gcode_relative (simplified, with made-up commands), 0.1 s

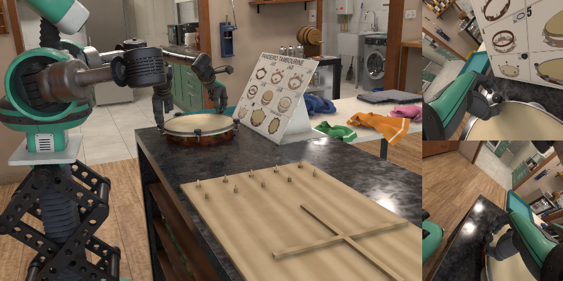R 349 82 70, 2 3 -100, -1 100 3, 35, tips 15 22 124, 24 71 125, 6 72 126, -10 40 66, -21 39 59. L 597 198 71, 4 2 -100, -57 -82 -4, 34, tips 15 -22 124, 23 -71 126, 7 -71 125, -10 -40 66, -21 -39 60. Base. Camera 258 -1365 444, 18 94 -30, 98 -20 -6

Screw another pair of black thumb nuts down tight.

T1 G91 G1 X-0.5 Y-0.3 Z0.0 A-0.2 B0.1 C9.5 S34.5
T2 G91 G1 X-0.1 Y-0.2 Z0.5 A0.1 B0.0 C9.6 S34.9
